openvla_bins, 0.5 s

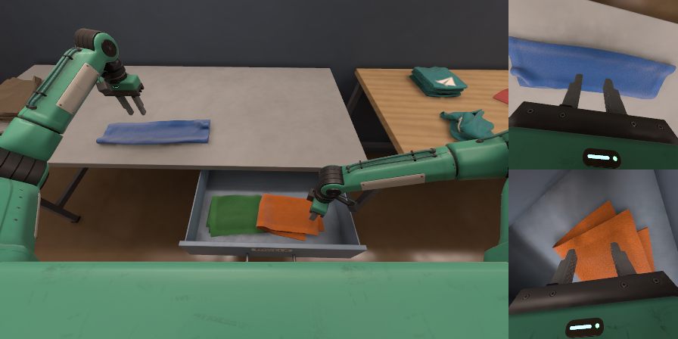R 228 155 721, 1 59 81, -42 74 -53, 55. L -419 -208 678, 0 58 81, -100 0 0, 34. Base. Head 0 54. Camera 1391, 0 -58 -81

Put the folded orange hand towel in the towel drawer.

138 139 144 127 95 81 127 128 128 128 128 128 128 78 128 128 128 128 128
